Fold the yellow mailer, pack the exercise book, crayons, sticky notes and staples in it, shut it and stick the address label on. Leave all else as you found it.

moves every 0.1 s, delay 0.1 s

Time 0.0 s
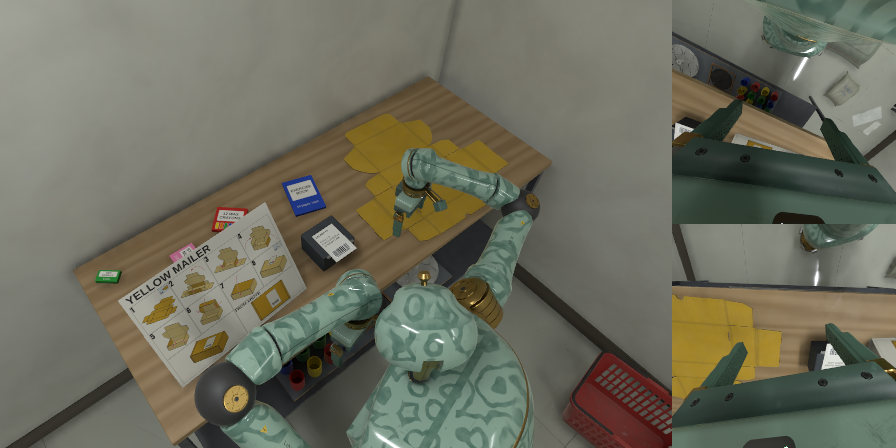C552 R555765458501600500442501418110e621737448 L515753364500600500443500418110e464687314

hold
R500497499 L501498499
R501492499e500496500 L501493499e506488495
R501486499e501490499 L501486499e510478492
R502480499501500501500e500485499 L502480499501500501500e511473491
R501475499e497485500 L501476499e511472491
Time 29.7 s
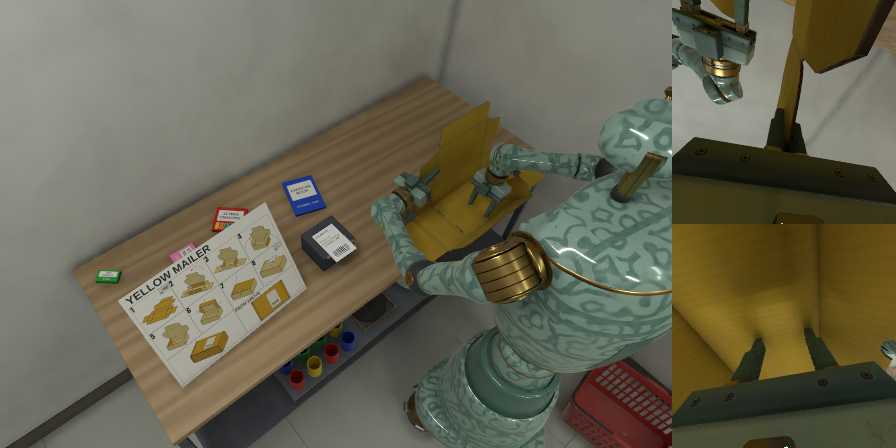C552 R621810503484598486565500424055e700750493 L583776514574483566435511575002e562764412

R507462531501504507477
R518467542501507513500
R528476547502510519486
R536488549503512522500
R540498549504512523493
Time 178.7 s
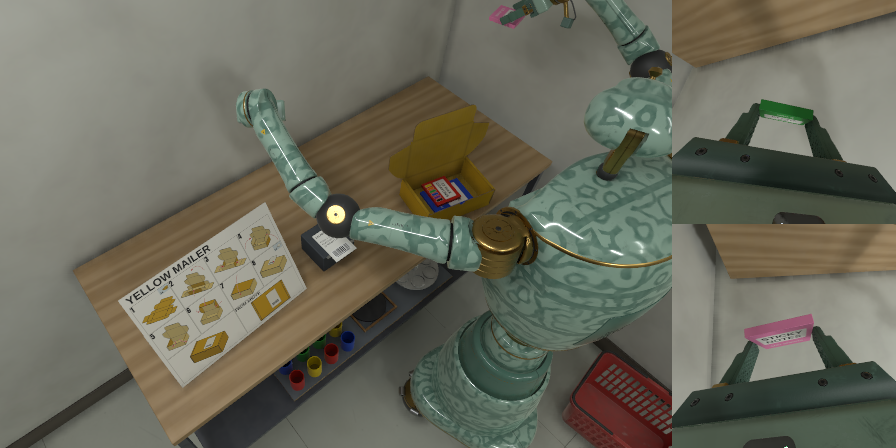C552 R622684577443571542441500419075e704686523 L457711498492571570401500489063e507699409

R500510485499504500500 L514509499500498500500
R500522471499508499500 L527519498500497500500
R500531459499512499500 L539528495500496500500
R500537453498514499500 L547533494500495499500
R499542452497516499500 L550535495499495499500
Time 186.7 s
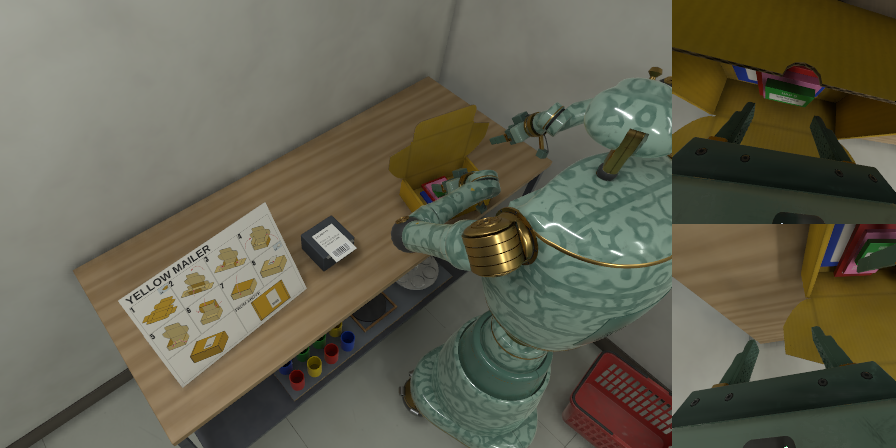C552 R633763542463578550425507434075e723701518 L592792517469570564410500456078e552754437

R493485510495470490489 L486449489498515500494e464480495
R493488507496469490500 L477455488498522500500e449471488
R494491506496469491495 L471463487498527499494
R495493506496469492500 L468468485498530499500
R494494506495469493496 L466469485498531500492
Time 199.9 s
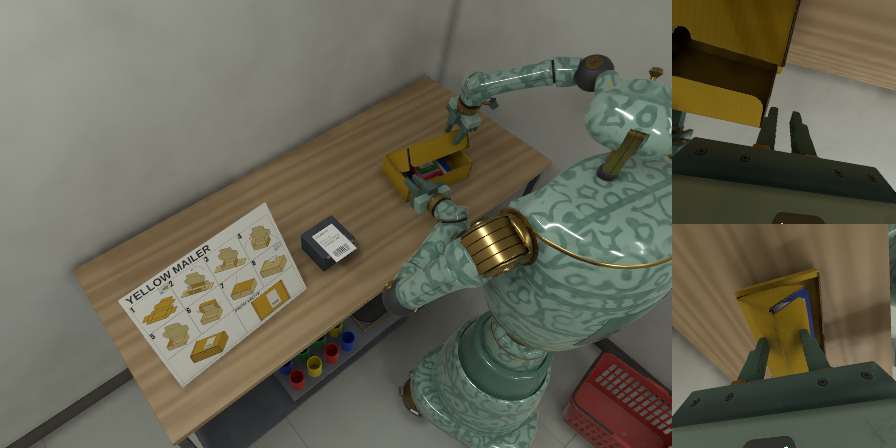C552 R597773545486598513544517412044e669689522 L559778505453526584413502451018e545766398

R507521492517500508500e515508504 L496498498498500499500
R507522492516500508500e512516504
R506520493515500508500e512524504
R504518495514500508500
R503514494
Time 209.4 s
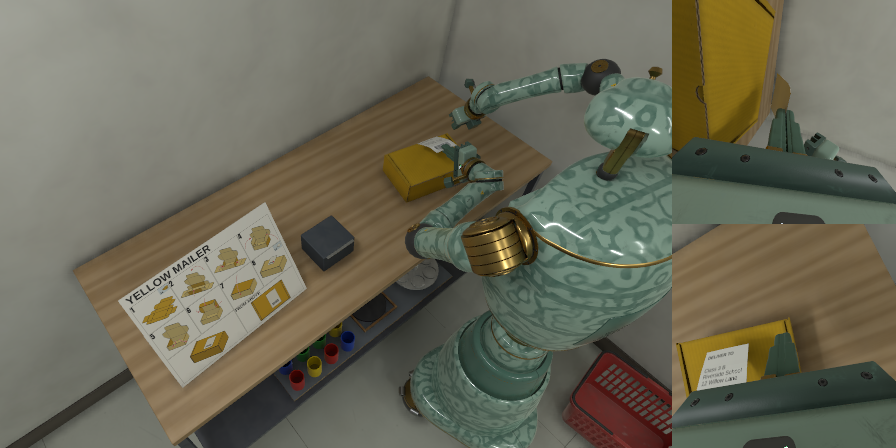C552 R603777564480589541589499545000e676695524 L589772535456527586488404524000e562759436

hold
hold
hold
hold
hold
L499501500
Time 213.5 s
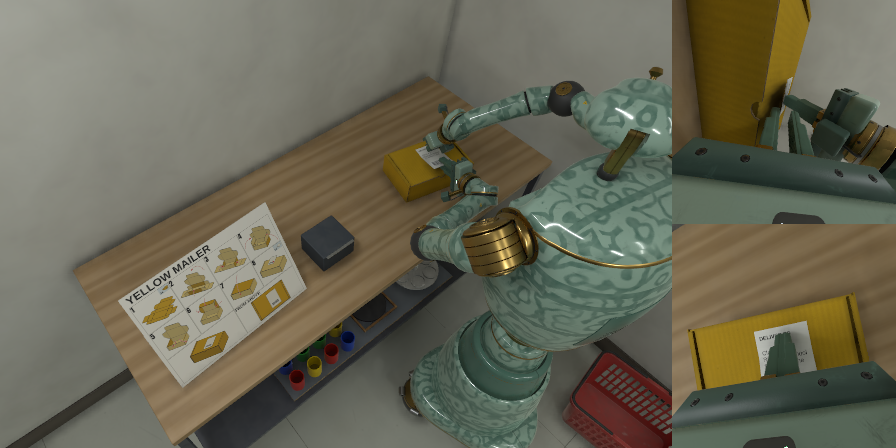C552 R583792552478588542589500546000e656707517 L590789535456527586488404524014e565760436

L501499497
L506499488
L510497479500500500513
L510492476
L504486478500500500519
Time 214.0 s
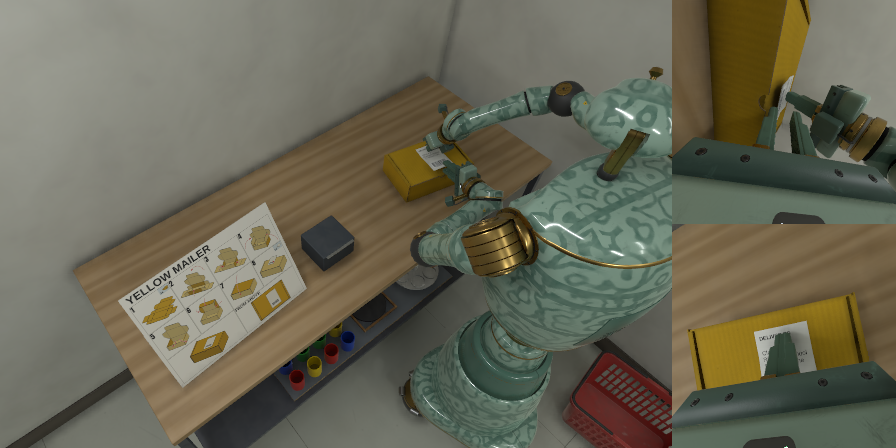C552 R583792552478588542589500546000e656707517 L593788528457527586488404524027e565762432

R500499499 L486479479
R502495496 L467473479500500500506e464498482
R508494483499501500500 L453471477e454492478
R514497471 L448472475e452488473
R512504477 L453477476e458487473
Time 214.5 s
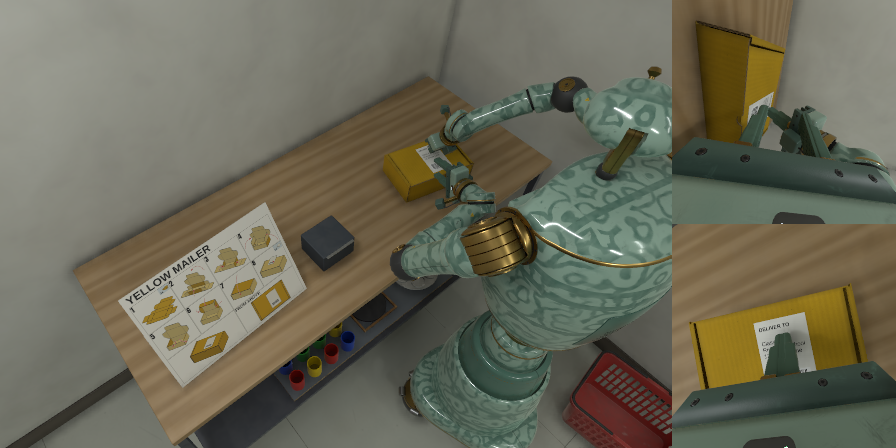C552 R585791548478588542589500545000e658704518 L579775516457528586487404525044e552763422

R505511491 L462483481e467488478
R501510499 L478491491
R500504500 L492496498
R500499500
R501494497
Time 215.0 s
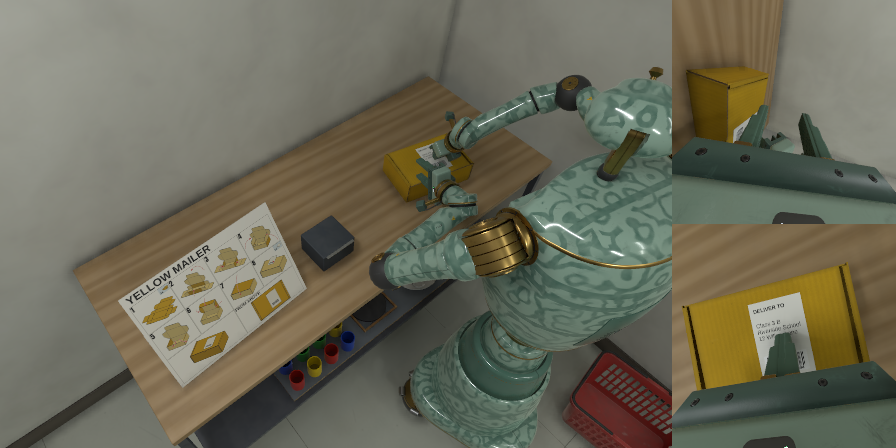C552 R587792544478588542589500545000e660703519 L566769510457528586487404525044e538758413

R508493483
R515496471
R512505477
R504511492
R500510499500500499500
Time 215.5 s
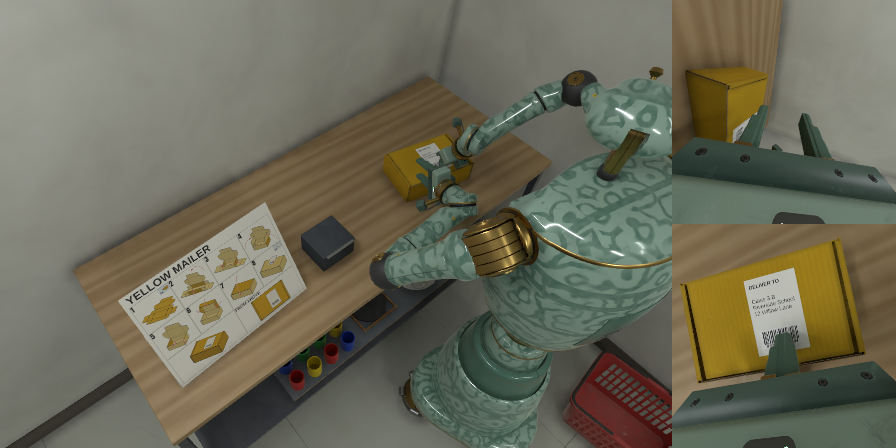C552 R592792535478588542589501545000e663701520 L566769510456527586487404524044e538758413

R500504499
R500497499
R500487499499500500510
R500476500500500500509
R500470499500500500534 L500499499
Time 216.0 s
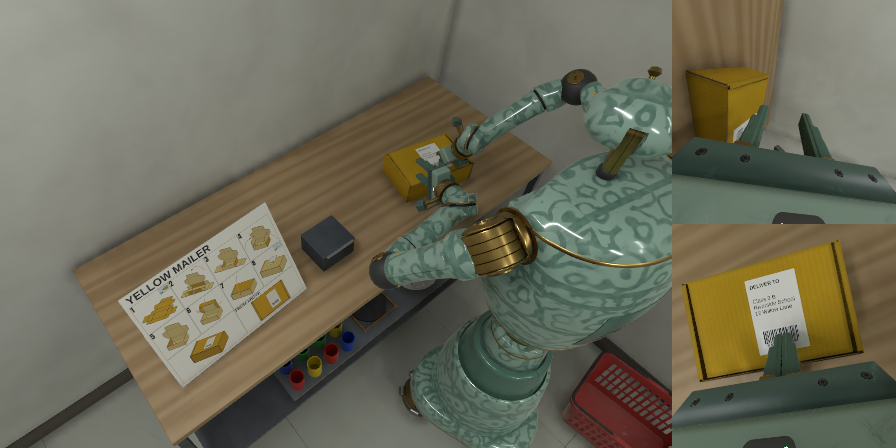C552 R591789535479588542589500545009e663700520 L566769510457528586487404525044e538758413

R501468500
R501468500500500500537e505475500
R500472499
R500478499
R500487500
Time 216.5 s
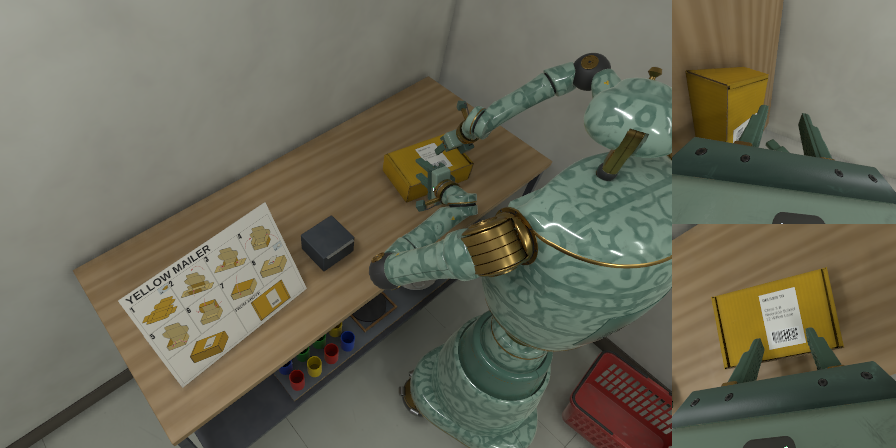C552 R592773535479588542589500545059e665688520 L566769510457528586487404524044e538759413

hold
hold
hold
hold
hold
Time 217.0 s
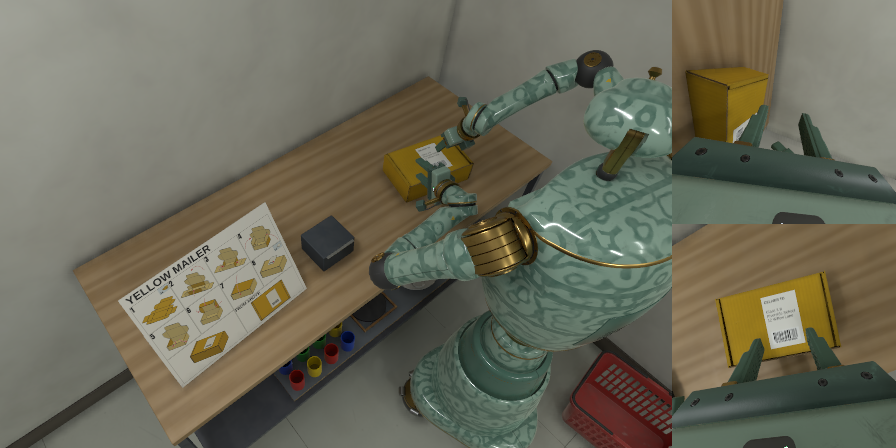C552 R592771535479588542589500545059e666686520 L566769510456528586487404524044e538759413

hold
hold
hold
hold
hold
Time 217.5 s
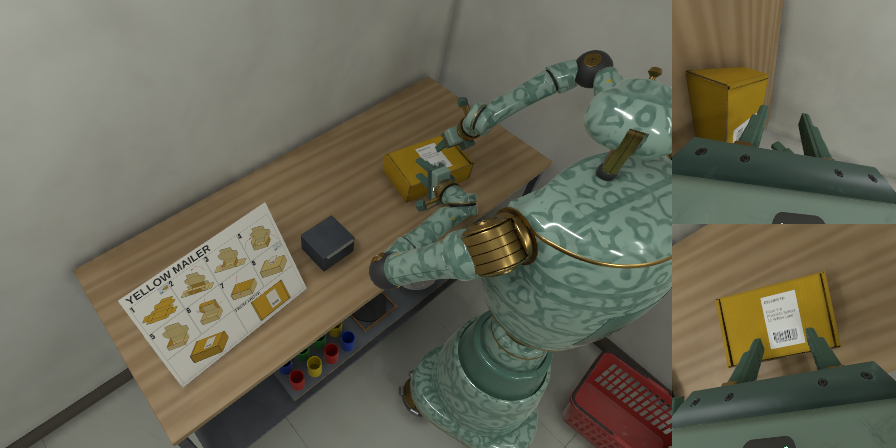C552 R592771535479588542589500545059e666686520 L566769510456528586487404524044e538759413

done
